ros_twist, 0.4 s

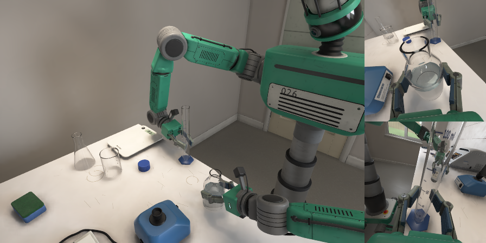R 379 -325 89, 9 98 -20, 100 -9 0, 26. L 475 -112 67, -14 -91 -39, -99 15 0, 66. Base. Camera 905 194 611, -60 -63 -49, -71 70 -2

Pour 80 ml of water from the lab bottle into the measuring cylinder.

right_twist: {linear: {x: -0.001, y: 0.000, z: 0.000}, angular: {x: 0.00, y: 0.00, z: 0.00}}
right_gripper: {position: 0.019}
left_twist: {linear: {x: -0.005, y: -0.003, z: 0.027}, angular: {x: 0.01, y: -0.01, z: 0.00}}
left_gripper: {position: 0.056}
cmd_vel: {linear: {x: 0.000, y: 0.000}, angular: {z: 0.000}}
